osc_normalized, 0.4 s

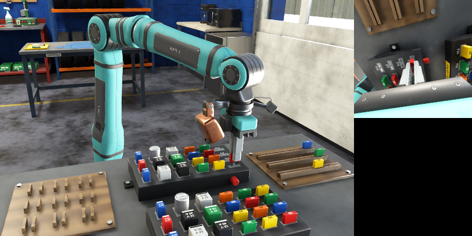R 580 328 66, 0 0 -100, 100 7 0, 8. Camera 1283 1 460, -91 22 -36, 23 97 0

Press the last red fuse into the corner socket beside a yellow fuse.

[0.004, -0.001, -0.037, 0.000, 0.000, 0.000, 1.00]
